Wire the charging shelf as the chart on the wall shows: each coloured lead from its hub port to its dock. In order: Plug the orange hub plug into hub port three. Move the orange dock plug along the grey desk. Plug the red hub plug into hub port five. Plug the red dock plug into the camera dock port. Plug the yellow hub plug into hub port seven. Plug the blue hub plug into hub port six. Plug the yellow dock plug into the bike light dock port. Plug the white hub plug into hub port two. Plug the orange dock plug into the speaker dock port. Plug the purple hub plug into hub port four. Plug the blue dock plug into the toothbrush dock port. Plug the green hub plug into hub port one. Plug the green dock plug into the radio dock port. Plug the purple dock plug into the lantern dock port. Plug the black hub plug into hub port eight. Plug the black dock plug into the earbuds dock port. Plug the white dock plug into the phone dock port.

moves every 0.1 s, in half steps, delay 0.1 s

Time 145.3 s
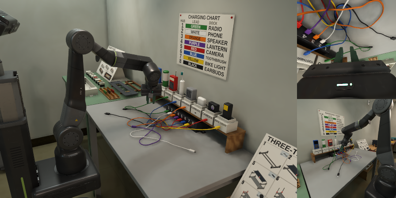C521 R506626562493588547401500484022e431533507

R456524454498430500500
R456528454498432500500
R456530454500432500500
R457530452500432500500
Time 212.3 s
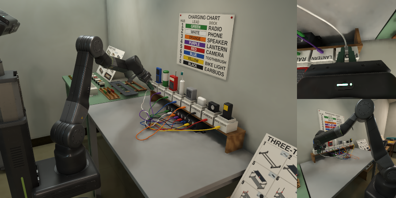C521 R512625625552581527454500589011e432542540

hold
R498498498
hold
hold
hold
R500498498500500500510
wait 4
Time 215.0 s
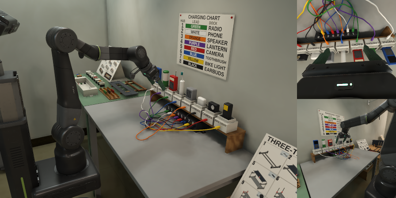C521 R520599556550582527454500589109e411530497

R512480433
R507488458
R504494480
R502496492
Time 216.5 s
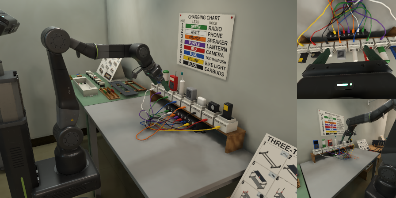C521 R523595543550583526454500589109e409530495

hold
hold
hold
hold
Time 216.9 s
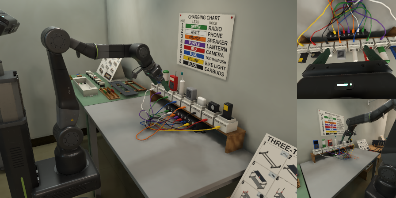C521 R523595543550583526454500589109e409530495

done
